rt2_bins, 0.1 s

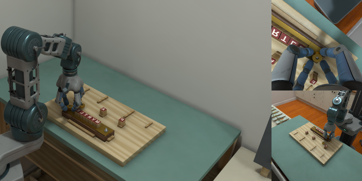R 475 109 82, 1 0 -100, -2 100 0, 33, tips 0 -25 157, 25 0 157, 0 26 157, -26 0 157. Camera -205 -935 956, 61 59 -53, 74 -67 10

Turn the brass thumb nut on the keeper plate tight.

0 128 128 128 128 128 151 218 128 128 128 128 128 128 128 128 128 128 128 128
